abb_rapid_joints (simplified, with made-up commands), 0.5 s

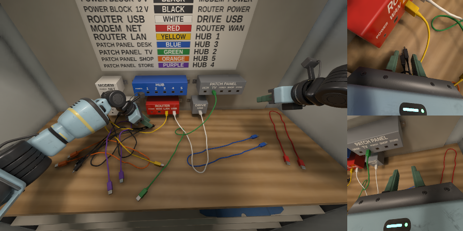R joints 135 71 -103 115 64 -55 49, 588 -351 222, 76 8 -64, 10 -100 -1, 34. L joints 90 29 -62 70 85 -69 -35, 652 129 37, 20 -52 -83, -92 -39 2, 34. Torso joints 430. Base. Head 0 40. Camera 186 0 479, 76 0 -64, 0 -100 0
T_ROB_R: MoveAbsJ [134.8,71.0,-103.5,115.1,63.9,-54.9,48.7], v10, fine, tool0;
T_ROB_R: g_MoveTo 33.7;
T_ROB_L: MoveAbsJ [90.4,28.8,-62.2,69.9,84.7,-68.9,-34.9], v10, fine, tool0;
T_ROB_L: g_MoveTo 34.0;
Set_torso [430.1];
Set_base [0.0,0.0,0.0];
Set_head [0.0,40.1];

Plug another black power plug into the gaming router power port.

T_ROB_R: MoveAbsJ [134.9,71.0,-103.4,115.1,63.9,-54.9,48.7], v10, fine, tool0;
T_ROB_L: MoveAbsJ [90.9,29.7,-64.5,72.7,82.5,-65.8,-27.1], v30, fine, tool0;
T_ROB_L: g_MoveTo 31.0;
